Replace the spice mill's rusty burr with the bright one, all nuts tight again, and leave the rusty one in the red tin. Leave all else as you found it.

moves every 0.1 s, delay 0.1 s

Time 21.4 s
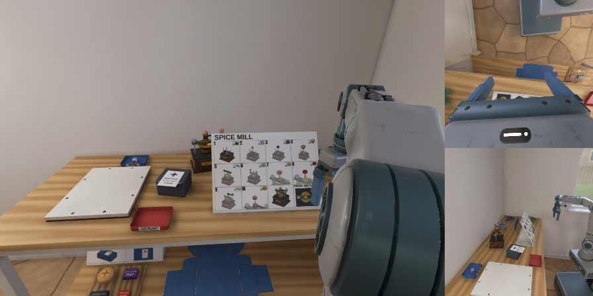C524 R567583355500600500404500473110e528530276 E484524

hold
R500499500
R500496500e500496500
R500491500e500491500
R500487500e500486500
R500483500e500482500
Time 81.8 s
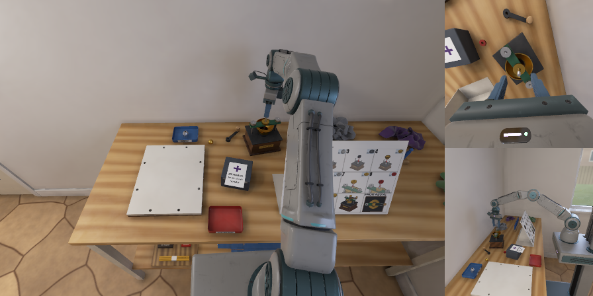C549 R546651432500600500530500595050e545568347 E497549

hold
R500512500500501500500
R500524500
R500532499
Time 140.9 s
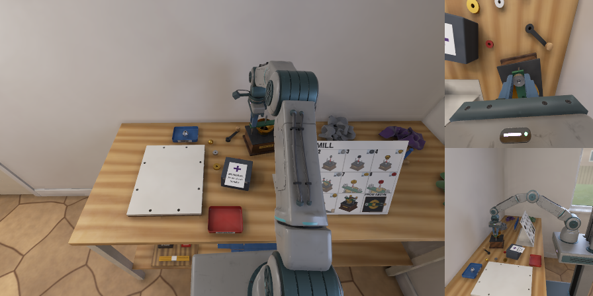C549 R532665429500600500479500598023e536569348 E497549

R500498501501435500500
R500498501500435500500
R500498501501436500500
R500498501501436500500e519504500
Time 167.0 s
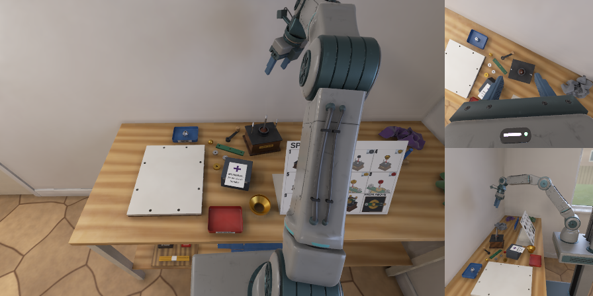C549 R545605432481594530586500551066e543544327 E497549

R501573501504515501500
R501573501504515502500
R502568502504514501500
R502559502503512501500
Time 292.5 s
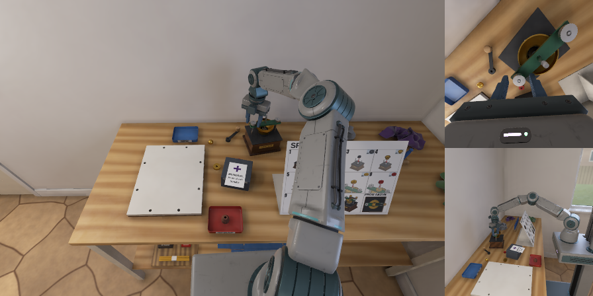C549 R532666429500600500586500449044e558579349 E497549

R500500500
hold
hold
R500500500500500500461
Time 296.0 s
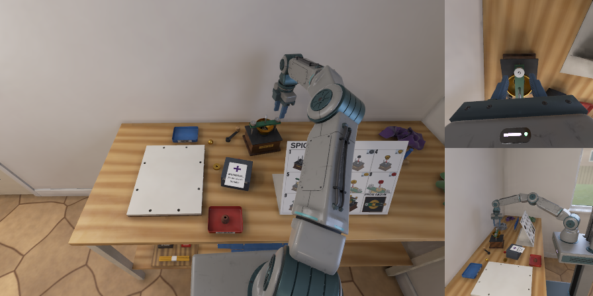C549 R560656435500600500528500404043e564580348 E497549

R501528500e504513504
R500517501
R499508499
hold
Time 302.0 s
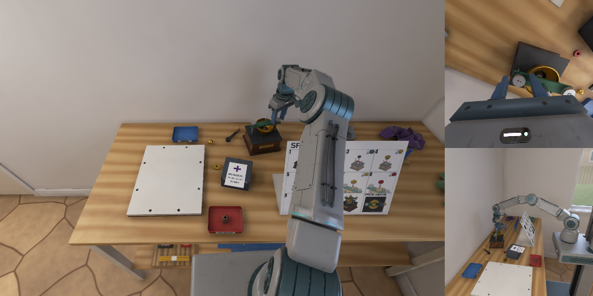C549 R560666435500600500417500445044e559581350 E497549

hold
R500473500e502491496
R496450498500503500500
R479451487500517500500
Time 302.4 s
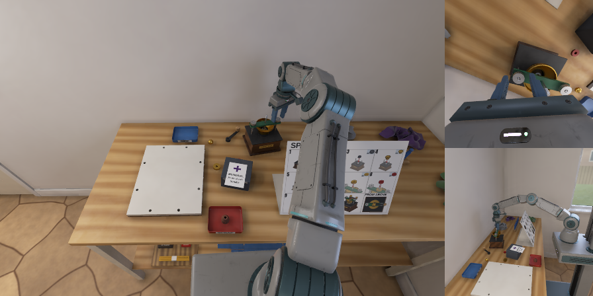C549 R560660435500600500417500445044e559580349 E497549

R457474475500532500500
R443493468499541500500
R441501466500543500503
R442507465500544500500
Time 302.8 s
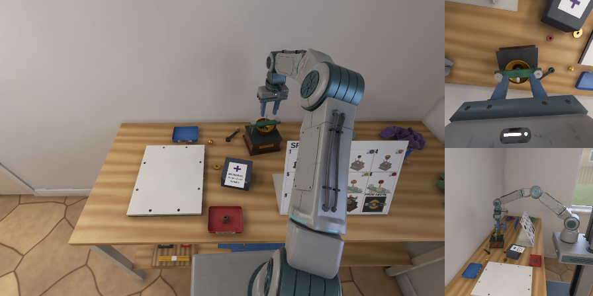C549 R543650425500600500401500486044e553564343 E497549

R441509465500544500500
R441509465499544501500
R441510466499544501503
R444515467500544500500
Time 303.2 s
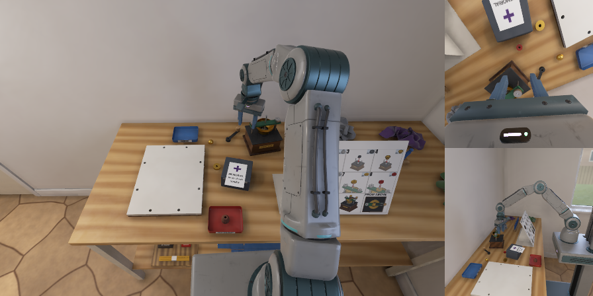C549 R520654411500600500411500546050e538552336 E497549

R445522468500544500500
R450533472500544500500
R458544476500544501500e465511506
R469556483500543501500
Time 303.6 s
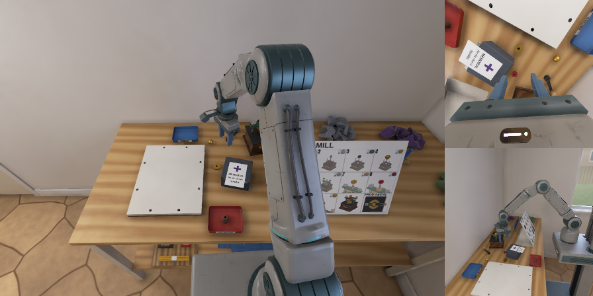C549 R498664399501600500454500589050e521549333 E497549

R480561488500543500500
R489559494499539500500
R495550497500533500500
R500530500501520500500
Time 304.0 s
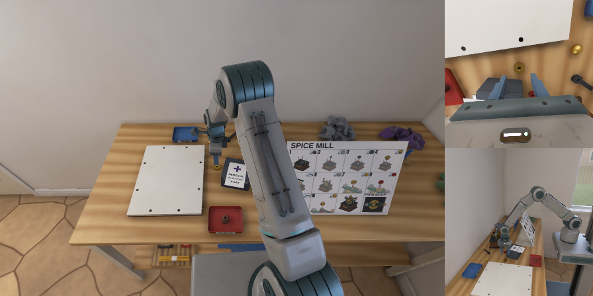C549 R491688394500600499509501600050e509560339 E497549

R501511500
hold
hold
hold
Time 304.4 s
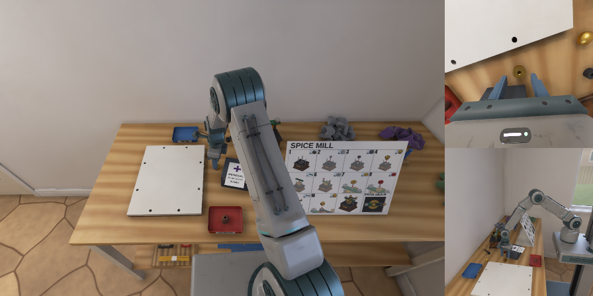C549 R491693394501600500521500598050e505565341 E497549

R499512500
R500523501499500501500
R500525501
R500516501
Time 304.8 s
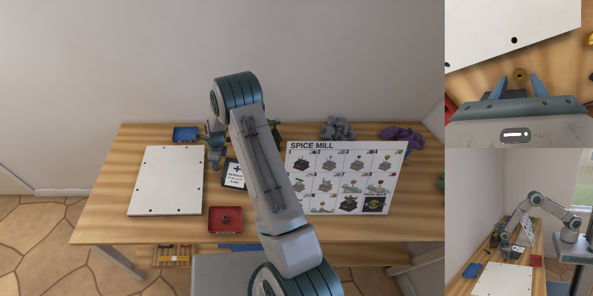C549 R491699394500600499521501598050e505568343 E497549

R500507499501500500500
hold
hold
hold
R500500500500500500460
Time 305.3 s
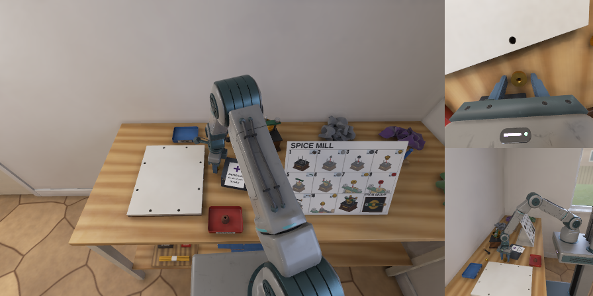C549 R491702394500600500521500598050e505571344 E497549

R500500500500500500460
R500500500500500500468
hold
hold
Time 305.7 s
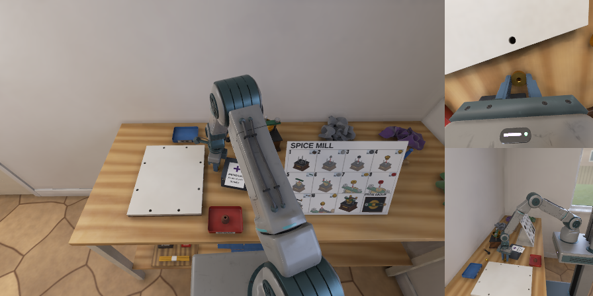C549 R491702395500600500521500598030e505571344 E497549

hold
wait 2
R500494500
R500485500
R500466500
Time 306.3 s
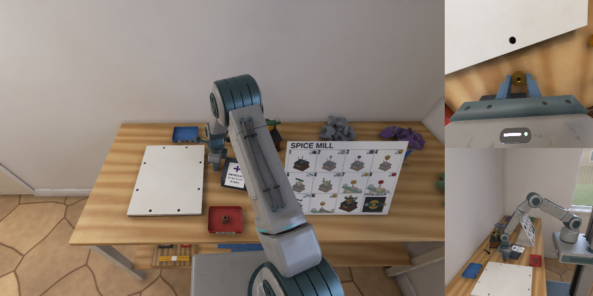C549 R491701394500600500521500598030e505571344 E497549

R501449499
R502436501e511461475
R504433502e514463475
R511434507
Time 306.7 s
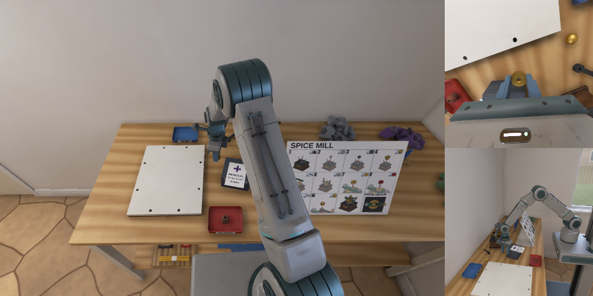C549 R491680395500600501521500598030e507558337 E497549

R519438513
R531446521
R541456527
R549469533
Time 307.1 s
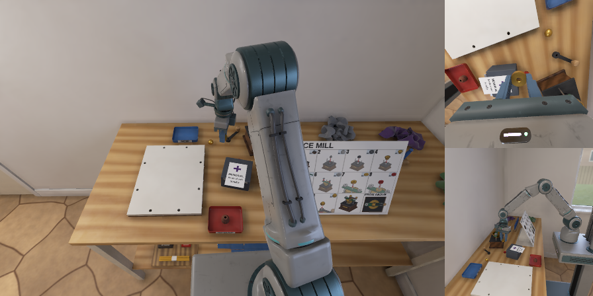C549 R500656401500600500521500598030e514547329 E497549

R553480536
R555489538
R556494538
R557497538
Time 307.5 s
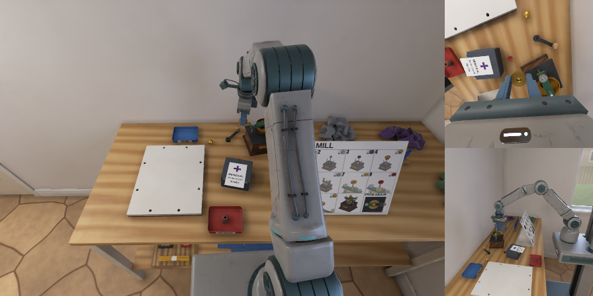C549 R521648416500600500521500598030e524551334 E497549

R556500538
R549508533
R539515526
R522512515
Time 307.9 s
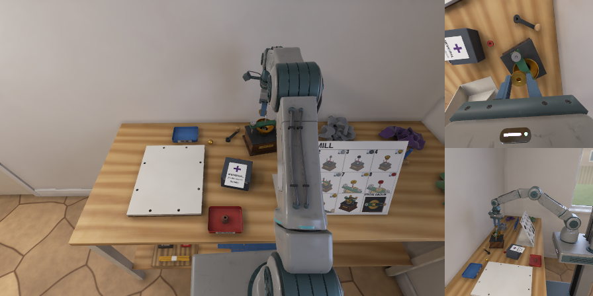C549 R542650429500600499521501598030e534563344 E497549

hold
R500499500
hold
hold
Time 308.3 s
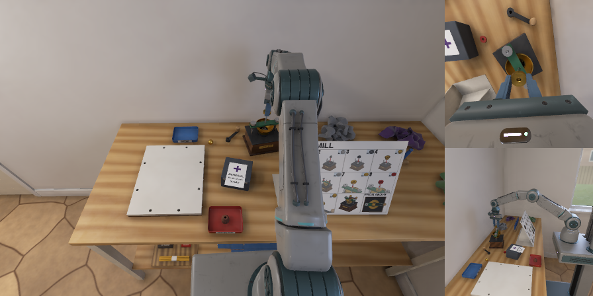C549 R546652432500600500521500598030e537568348 E497549

R500506500
R500511500
R500513500
R500510500
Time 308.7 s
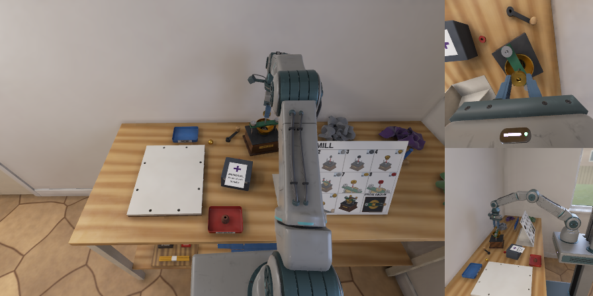C549 R546655432500600500521500598030e537569348 E497549

R500505500
hold
hold
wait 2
R500513500
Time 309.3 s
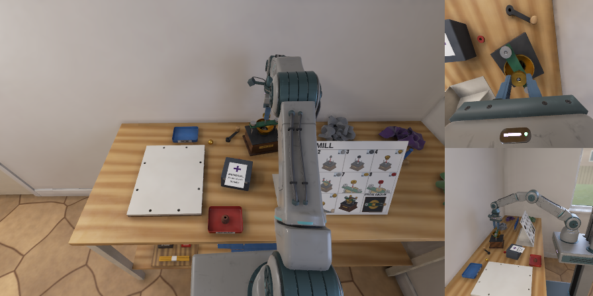C549 R546657432500600500521500598030e537570349 E497549

R500526500
R500529500
R500519500
R500508500
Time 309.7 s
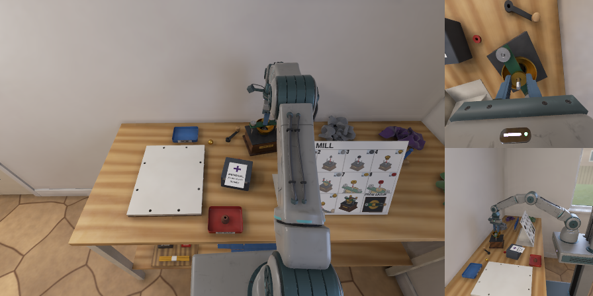C549 R546665432500600500521500598030e537573350 E497549

hold
hold
R500501500500500500521
hold
hold
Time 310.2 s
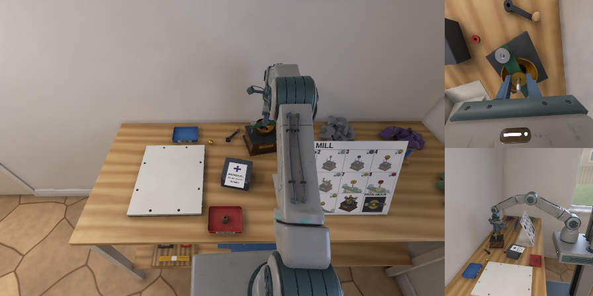C549 R546666432500600500521500598039e537574351 E497549

hold
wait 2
R501474500
R499449498500498500500
R489443489500489500500
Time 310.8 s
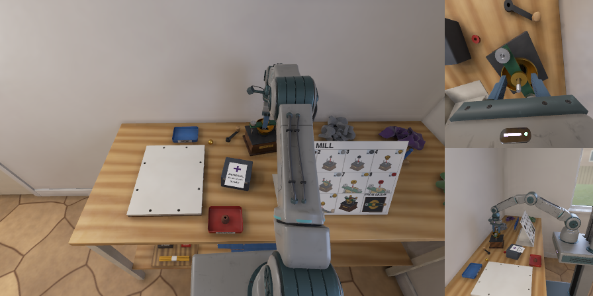C549 R546664432500600500521501598051e537573350 E497549

R477461477500479500500e496463477
R467490468500474500500
R463514463500473500496
R462533462499473500500
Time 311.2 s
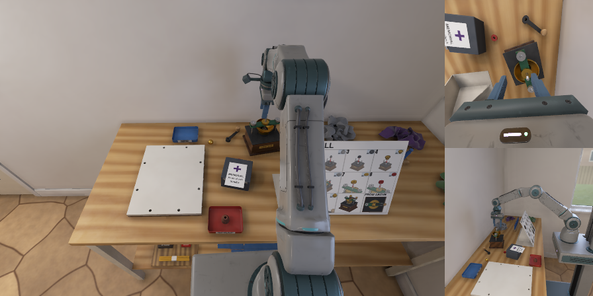C549 R539648425500600500497500600051e535558341 E497549

R463541465500472500500
R468546468500473500500
R473550472500473500496
R478555479500473500500
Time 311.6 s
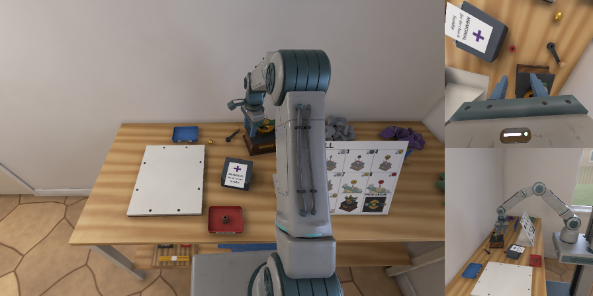C549 R524663410500600500460500592047e531554338 E497549

R484559484500473500500
R490555490500476500500
R495547495500480500500
R498527499500488500500
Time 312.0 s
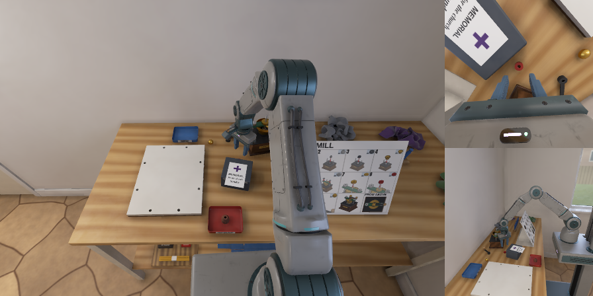C549 R517686403500600500429500571043e530562344 E497549

R500510499
R500500500
hold
hold
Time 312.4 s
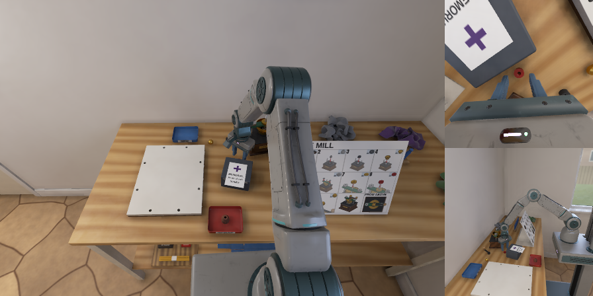C549 R517693402500600500422500563043e530566347 E497549

R501512501
R501523501
R501524500
R500515500
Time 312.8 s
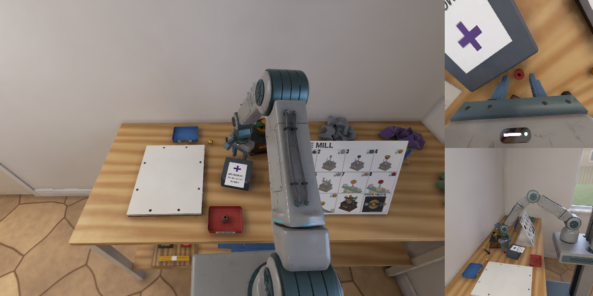C549 R517697403500600500422500563043e529570349 E497549

R500506500
R500503500
hold
hold
